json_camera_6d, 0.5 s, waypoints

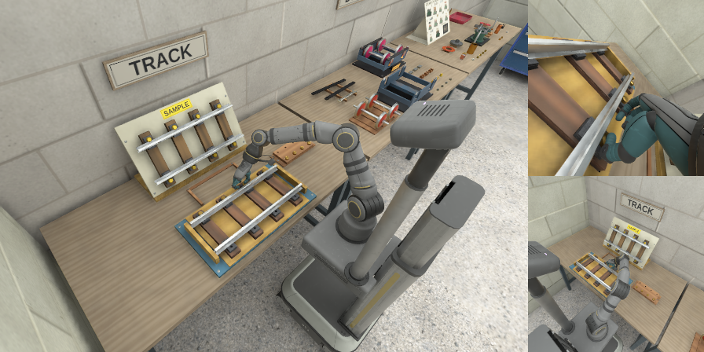R -93 41 1201, -8 69 72, -72 46 -53, 15, tips 14 20 89, 14 59 92, 6 37 62. Base. Camera 969, 4 -67 -74
{"arm": {"position": [-0.093, 0.041, 1.201], "rotation": [0.693, 0.558, -0.457, -0.716, 0.458, -0.527], "gripper": 0.015, "thumb": [0.014, 0.020, 0.089], "index": [0.014, 0.059, 0.092], "middle": [0.006, 0.037, 0.062]}, "base": [0.000, 0.000, 0.000]}

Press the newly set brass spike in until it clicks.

{"arm": {"position": [-0.093, 0.048, 1.207], "rotation": [0.695, 0.554, -0.459, -0.715, 0.458, -0.529], "gripper": 0.017, "thumb": [0.015, 0.017, 0.093], "index": [0.014, 0.060, 0.091], "middle": [0.006, 0.037, 0.061]}, "base": [0.000, 0.000, 0.000]}
